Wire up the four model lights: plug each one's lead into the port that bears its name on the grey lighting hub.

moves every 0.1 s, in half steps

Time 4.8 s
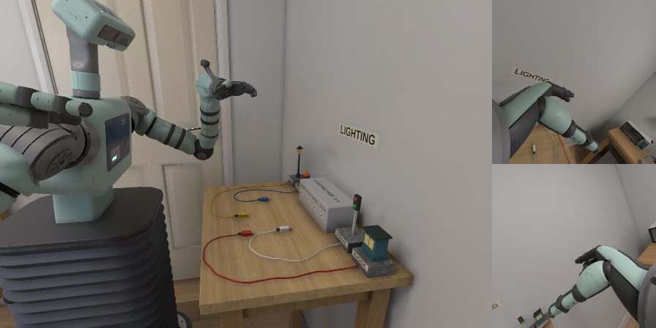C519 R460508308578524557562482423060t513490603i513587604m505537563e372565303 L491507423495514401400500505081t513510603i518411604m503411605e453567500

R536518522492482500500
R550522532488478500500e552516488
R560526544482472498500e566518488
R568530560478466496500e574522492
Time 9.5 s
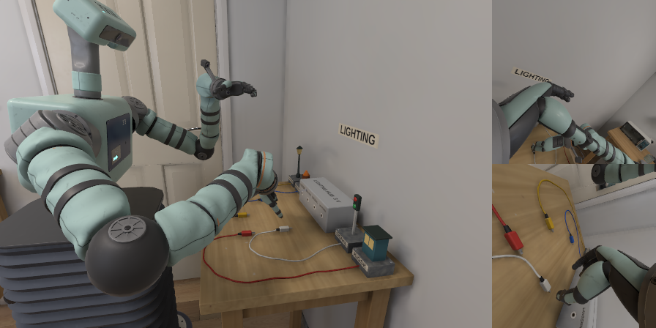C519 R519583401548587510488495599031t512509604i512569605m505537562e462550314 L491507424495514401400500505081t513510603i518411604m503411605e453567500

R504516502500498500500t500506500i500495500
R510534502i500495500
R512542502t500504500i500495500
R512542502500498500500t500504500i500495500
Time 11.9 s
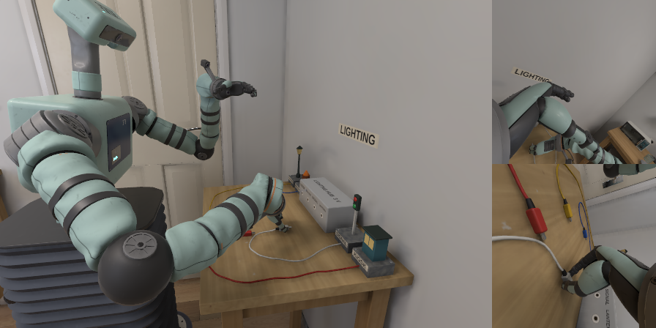C519 R523597401547587511487495599004t513526605i514548606m505537557e462558318 L491507424495514401400500505081t513510603i518411604m503411605e453567500

R498480502
R500464508
R508452528500500502500
R520448546
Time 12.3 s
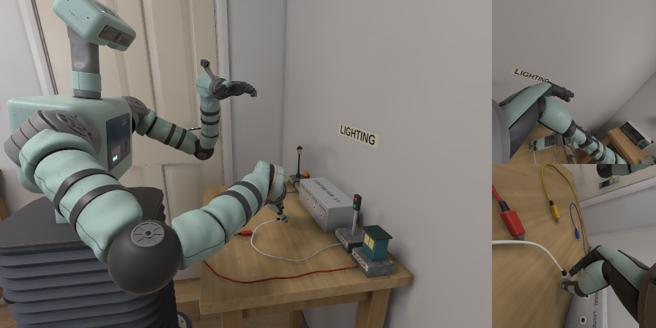C519 R524591404547588511487495599004t513526605i514548606m505537557e464555319 L491507423495514401400500505081t513510603i518411604m503411605e453567500

R534468552498500502500
R544492548
R540502532500500502500i500495498
R528504516t501506498i501494497m500500499
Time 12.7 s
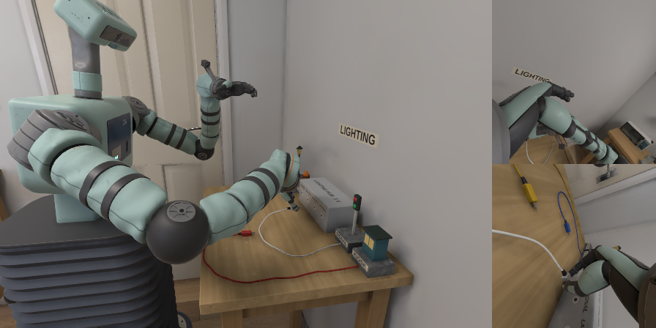C519 R533588414545589511487495599004t513526605i514548606m505537557e472553330 L492507424495514401400500505081t513510603i518411604m503411605e453567500

R514500504t501507498i501493497m500500498
Ri501495498
Rt500504499i500497499
hold
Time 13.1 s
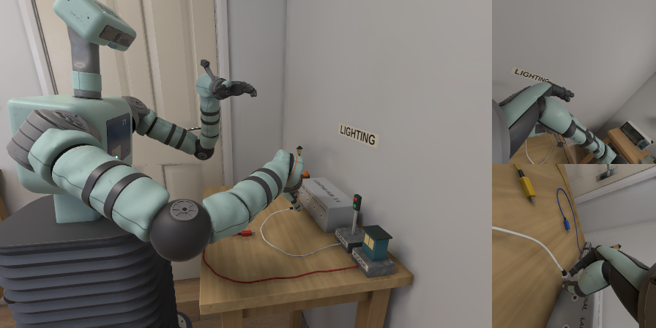C519 R535589414545589511487495599004t513526604i514548605m505537555e473553332 L491507424495514401400500505081t513510603i518411604m503411605e453566500

R500498500m500500501
R508500502
R516502504500502500500
R520502504
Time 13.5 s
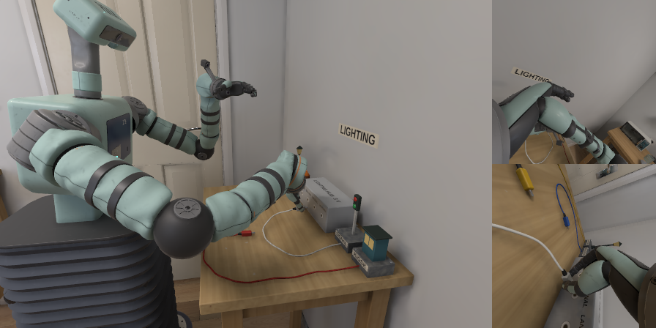C519 R538590415545589510487495599004t513526604i513548605m505537556e474554334 L491507424495514401400500505081t513510603i518411604m503411605e453567500

R520500504500502502500
R518498502
R514496502
R512496502500500498500
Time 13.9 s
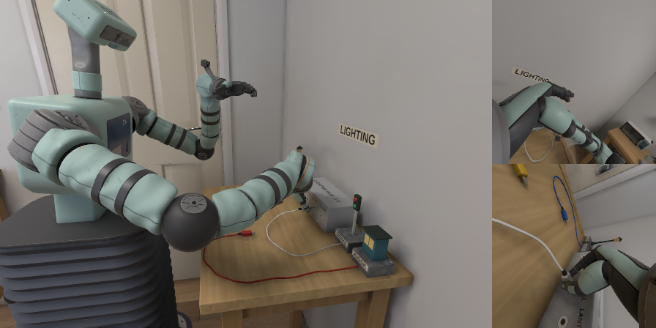C519 R542590415544589510488495599004t513526604i513548605m505537556e475553337 L491507424495514401400500505081t513510603i518411604m503411605e453566500

R510496502
R508496502
R508496502t500505499i501496499
Ri501495498
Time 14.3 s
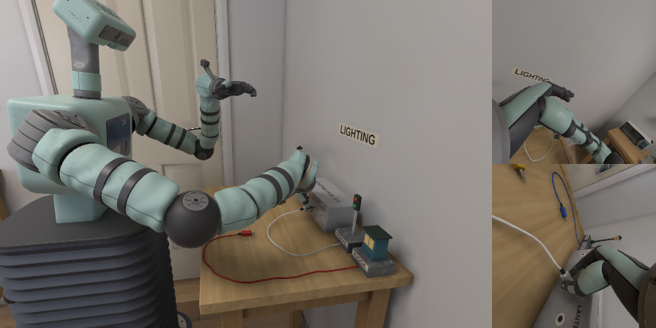C519 R544590415544589510488495599004t513526604i514548605m505537556e476553339 L491507424495514401400500505081t513510603i518411604m503411605e453566500

Rt499507498i501493498m500500499
Rt499508498m500500498
Rt499509497i501492497
Rt500513496i502488496
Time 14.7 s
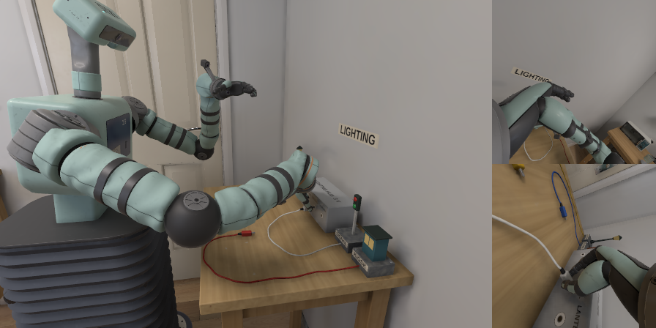C519 R544590415544589510488495599003t513527604i514548605m505537554e476553339 L491507424495514401400500505081t513510603i518411604m503411605e453567500

R502496500t501523490i504478489
R504496500t503532484i506470482
R506496500t503532483i506470481m500501499
R510496500
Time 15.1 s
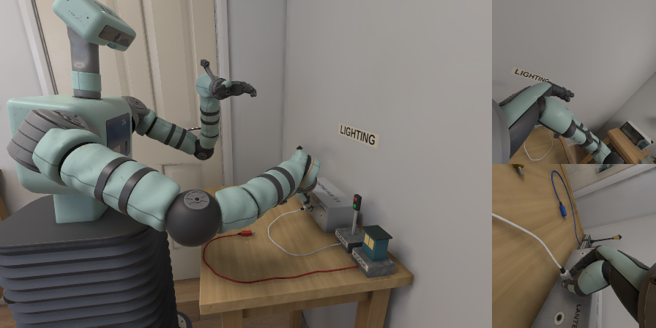C519 R545590415544589510488495599001t514528604i514547605m505538554e476553340 L491507424495514401400500505081t513510603i518411604m503411605e453567500

R512496498i506469481
R514498498t502531484m500500499
R516500498
R514500498
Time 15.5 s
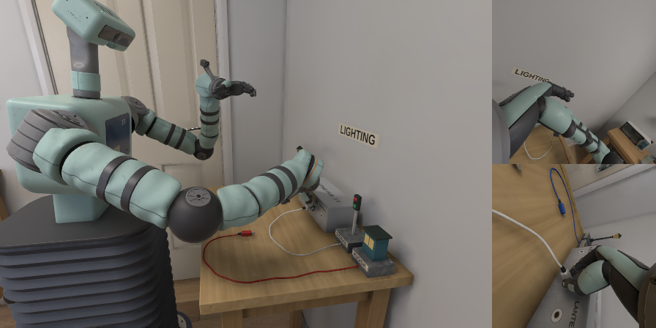C519 R546590416544589510487495599001t515529604i514548605m505538553e477553342 L491507424495514401400500505081t513510603i518411604m503411605e453567500

hold
hold
hold
R504500498t499524489i504474486
R500498498t500518493i503481491
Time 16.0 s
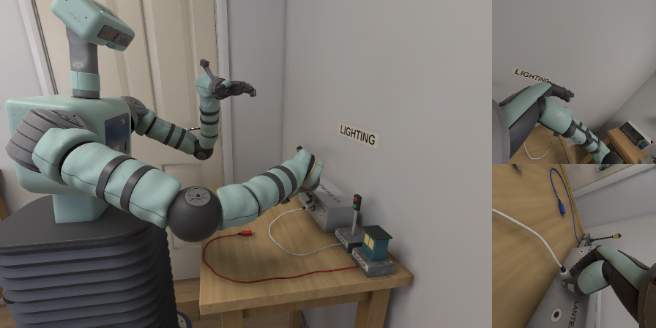C519 R546589416544589510488495599001t515529604i514548605m505538553e477553342 L491507424495514401400500505081t513510603i518411604m503411605e453567500

R496498500t500514496i502485494
R494498500t500511497i501488496
R492498500t500509497i501490496
R490496500t500508498i501492497
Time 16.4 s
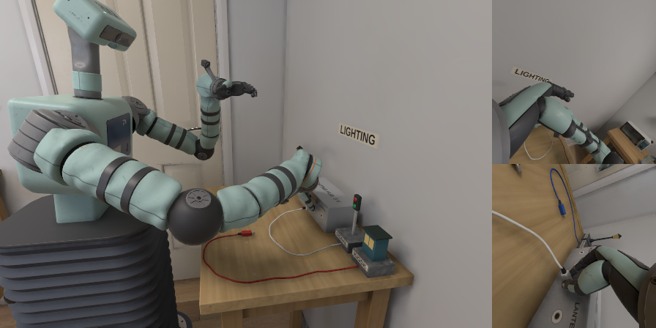C519 R545590416544589510488495599003t513528604i513548605m505538553e476553341 L492507424495514401400500505081t513510603i518411604m503411605e453567500

Rt501505498i501494498
Rm500500501
Ri501494498
Rt502505499i501495499m500499502
Rt502504499i501496499
R494496500t500501500i500499500m500500499
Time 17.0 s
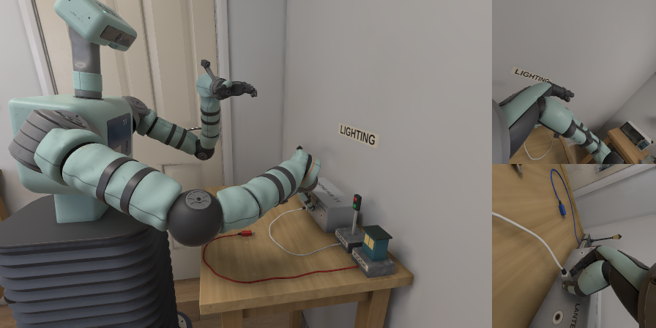C519 R545590416544589510488495599004t512527604i513549606m505537554e476553340 L491507424495514401400500505081t513510603i518411604m503411605e453566500

R492496500t500499500i500500499m500501499
R490492500t500499500i500501500
R490486500t501498500i500502500
R488476502t500498500i499503500
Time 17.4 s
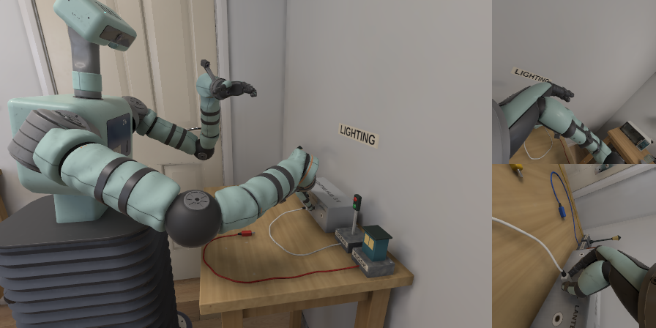C519 R544589415544589510488495599006t512525604i513550606m505538553e476553339 L491507424495514401400500505081t513510603i518411604m503411605e453566500

R482466508t500495500i499507500m500499501
R468458520500502500500t500489500i499513500m500501503
R454456532t501485500i500517500m500499505
R440462546500504498500t500489500m500499503
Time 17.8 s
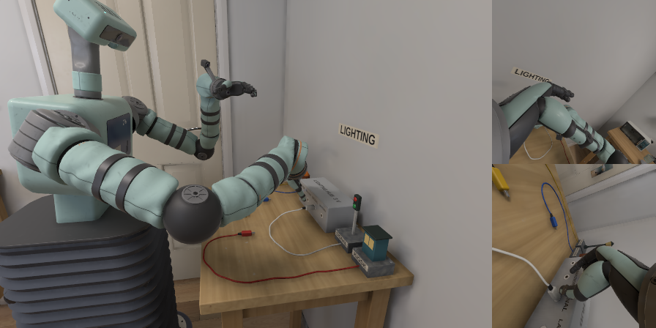C519 R537581420545589510489495599022t512516604i512562606m505538556e477549337 L491507424495514401400500505081t513510603i518411604m503411605e453567500

R432470558500506496500t500494500m500499506
R428482564500504496500
R428490566500504498500m500500504
R428500566502506498500
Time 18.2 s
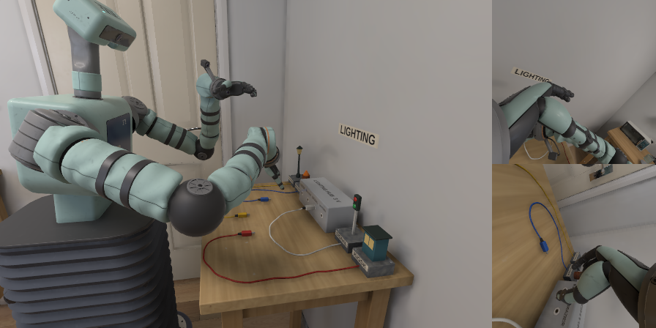C519 R523577433548588507493495600031t512510604i513569605m505537562e478548340 L491507424495514401400500505081t513510603i518411604m503411605e453567500

R430508564502506498500
R440514558500504498500
R454518548500504498500
R470520530
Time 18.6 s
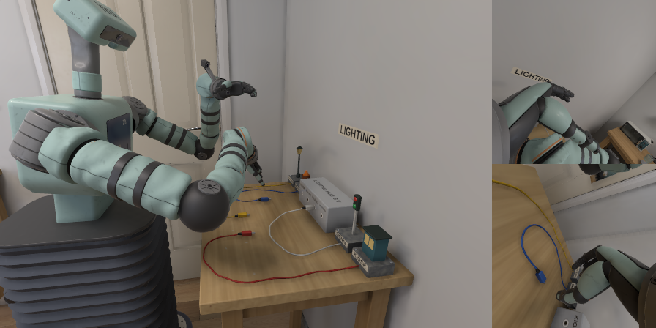C519 R510580446550587506497495600031t512509604i513569605m505537562e479553349 L491507424495514401400500505081t513510603i518411604m503411605e453567500

R484520514
R492512506500500498500
hold
R498498498500500500500
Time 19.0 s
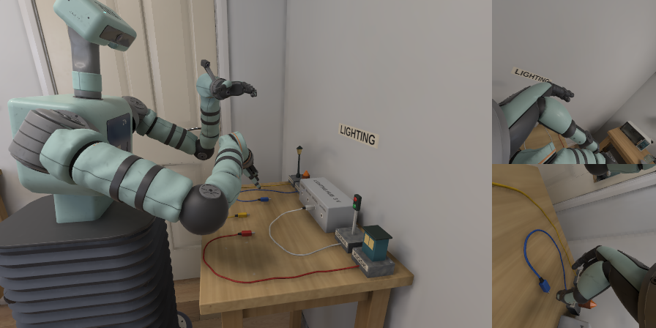C519 R508583448550586506497495600031t512509604i513569605m505537562e478556351 L491507424495514401400500505081t513510603i518411604m503411605e453567500

hold
R500500500t500503500i500497500
R504514500t500505500i500495500
R510532498t500505500
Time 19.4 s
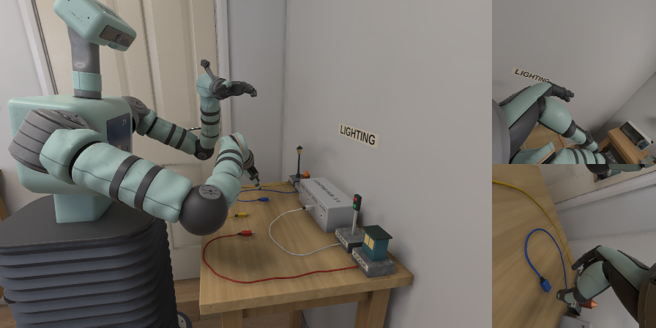C519 R509585448550586505497495600028t512511605i513567605m505537562e478556351 L491507424495514401400500505081t513510603i518411604m503411605e453567500

R514542496t500505500i500495500
R514542498t500504500i500495500
R510536498t500504500i500495500
R506526498t500504500i500495500
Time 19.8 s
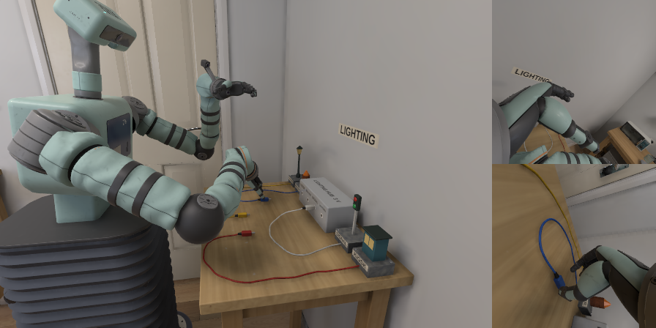C519 R512594448550586505497495600020t512516605i513561606m505537562e475561351 L491507424495514401400500505081t513510603i518411604m503411605e453567500

R504518500t500504500i500494500
R500512500t500504500i500494500
R498504500t500504500i500494500
Rt500505500i500494500
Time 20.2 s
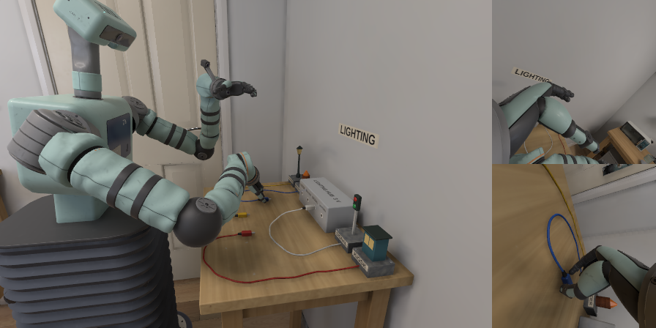C519 R513598448550586506497495600012t512521605i513555606m505537562e475562352 L491507424495514401400500505081t513510603i518411604m503411605e453566500

Rt500505500i500494500
Rt500505500i500494500
Rt500505500i501494500
Rt500505500i501493500
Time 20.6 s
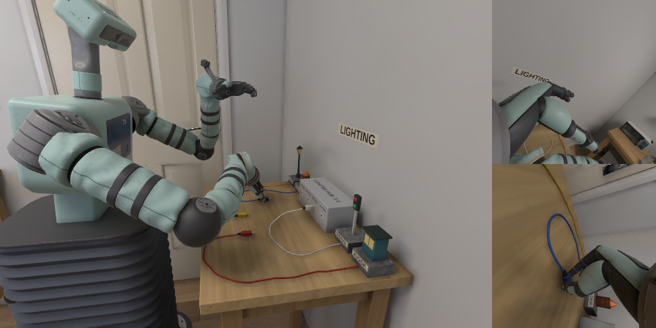C519 R513598448550586505497495600005t512525605i513549606m505537562e475562352 L491507424495514401400500505081t513510603i518411604m503411605e453567500

Rt501503499i501496498
Rt501507498i501492497m500500498
Rt501511496i502489495m500500497
hold
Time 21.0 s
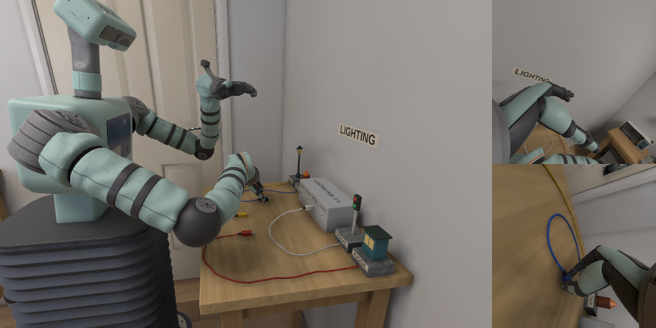C519 R513598448550586506497495600003t513526605i513547606m505537561e475562352 L491507424495514401400500505081t513510603i518411604m503411605e453567500

R498494500t501512496i502489496m500500497
R498484498m500500497
R500470494
R506452484502498500500
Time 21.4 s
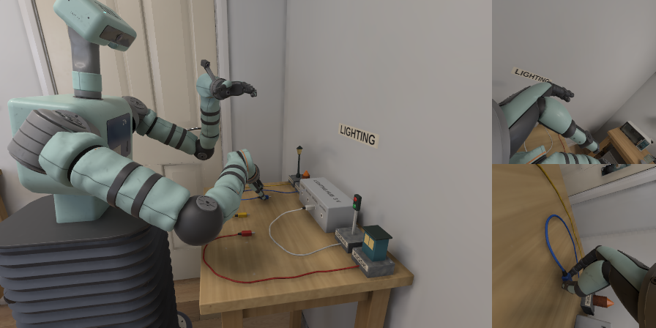C519 R513596447550586505497495600003t513527604i514547606m505537558e475561351 L491507424495514401400500505081t513510603i518411604m503411605e453567500

R512440472500496500500t501511497i502488496m500500497
R524442454500494500500
R534454438500492500500
R544472432500492500500m500500498e496474452
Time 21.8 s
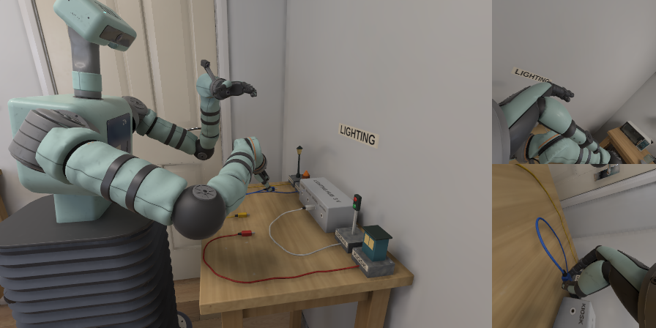C519 R518583438550586508493495600003t512526604i514547606m505537555e477552342 L491507424495514401400500505081t513510603i518411604m503411605e453567500

R552494436500492502500e492488464
R552514452500492502500
R546524470500494500500
R532524486
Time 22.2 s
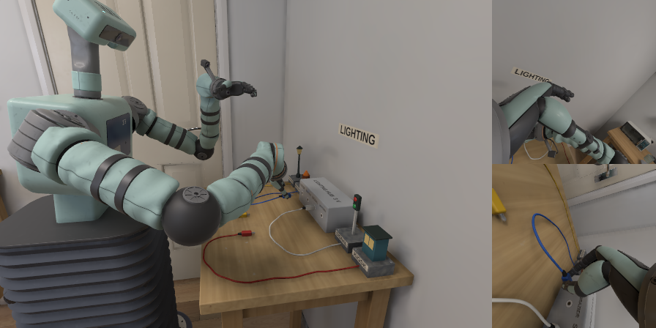C519 R530586427548587511487494599003t512526604i514547606m505537553e476551337 L491507424495514401400500505081t513510603i518411604m503411605e453567500

R518518498
R508508500
R500500500
hold
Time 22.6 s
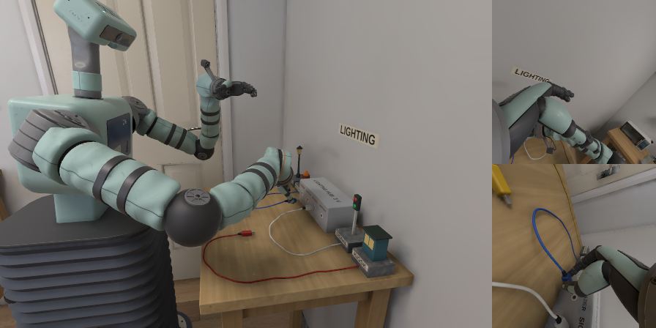C519 R533589426549587511487495599003t512526604i514547606m505537553e476552338 L491507424495514401400500505081t513510603i518411604m503411605e453566500

hold
R508500502t502511497m500501499
R516502504
R520500504498500500500
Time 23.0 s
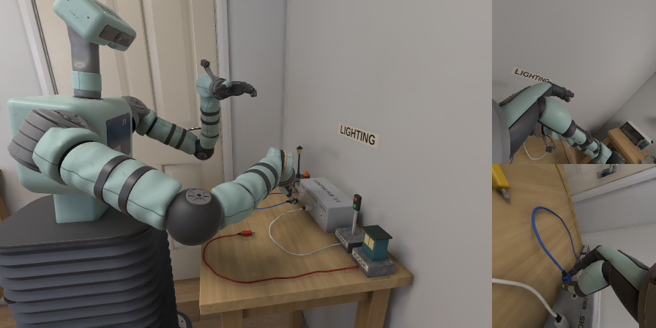C519 R535589427549587511487495599003t513526604i514547606m505538553e476552340 L491507424495514401400500505081t513510603i518411604m503411605e453566500

R522498504
R518496504
R514496504
R512496502
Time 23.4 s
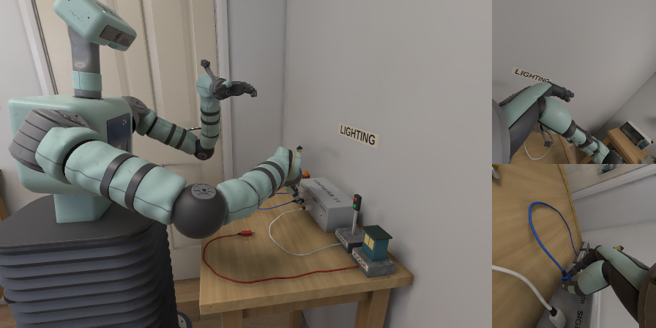C519 R539590427548587510487495599003t513526604i514547606m505538552e478552343 L491507424495514401400500505081t513510603i518411604m503411605e453566500

R510496502
R508496502
R506496500
R504498500
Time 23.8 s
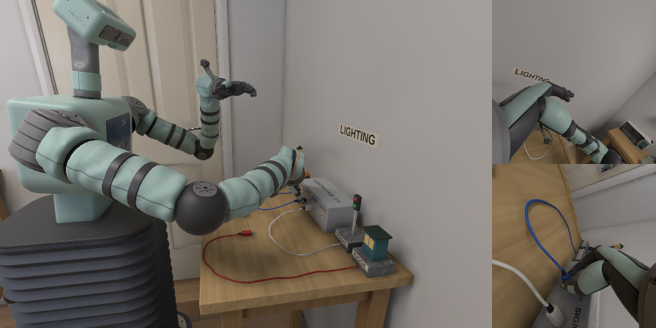C519 R541589428548587510487495599003t514526604i514547606m505538552e478551345 L491507424495514401400500505081t513510603i518411604m503411605e453566500

hold
hold
hold
R504496500t501515495i501486494m500500501
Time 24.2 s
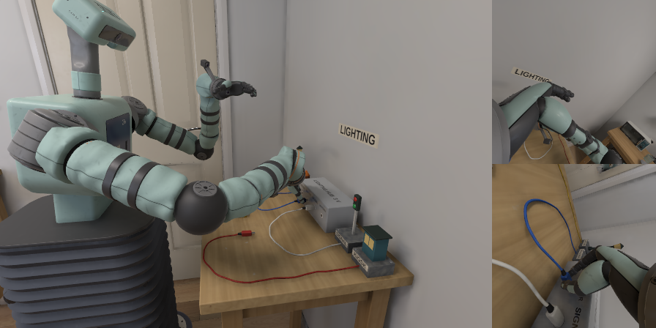C519 R541590428548587510487495599003t514526604i514547606m505538552e478551345 L491507424495514401400500505081t513510603i518411604m503411605e453567500

R504496498t502525490i504476488m500500502
R506496498t504534483i507468480m500500501
R510498498i508468479
R514500496
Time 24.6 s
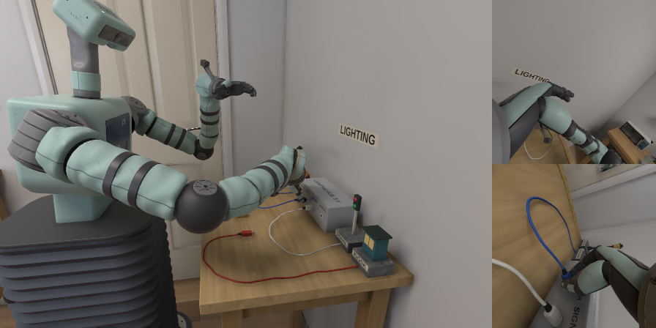C519 R542589428548587511487495599002t515528604i514546606m505538554e478551346 L491507424495514401400500505081t513510603i518411604m503411605e453567500

R516502494t502533483i507467479m500500499
R518502492
R518502492
hold
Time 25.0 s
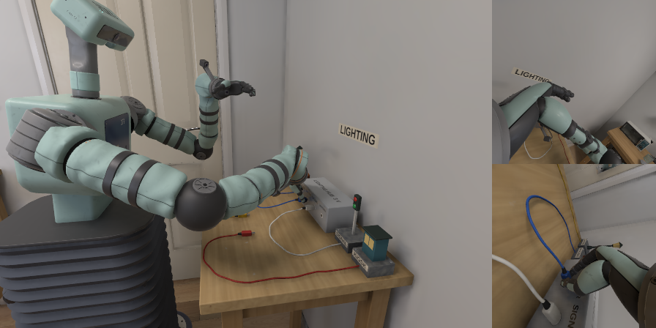C519 R543589428548587511486495599001t517528604i514547606m505538553e479551347 L490507424495514401400500505081t513510603i518411604m503411605e453567500

hold
hold
hold
R508502496t500525489i505473486
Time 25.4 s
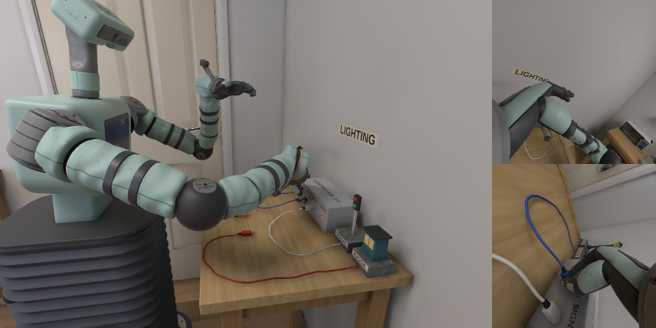C519 R543589428548587511486495599001t517528604i514547606m505538553e479551347 L491507424495514401400500505081t513510603i518411604m503411605e453567500

R502500498t499509497i501490496
R500498500t500499500i500501500
R494498500t500499500
R484500500498500500500t500498500i501501500
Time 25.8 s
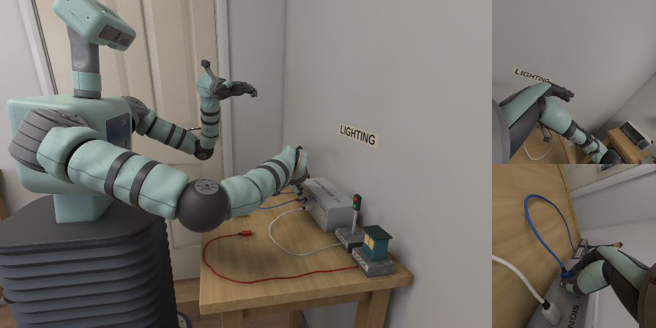C519 R543589428548587510487495599004t518526604i514549606m505538553e479551346 L492507424495514401400500505081t513510603i518411604m503411605e453567500

R474502498494500498500t499498500i500502500
R470502498494500498500t500497499i500503499
R474500500494500500500
R484500500t499499500i499503500m500500501
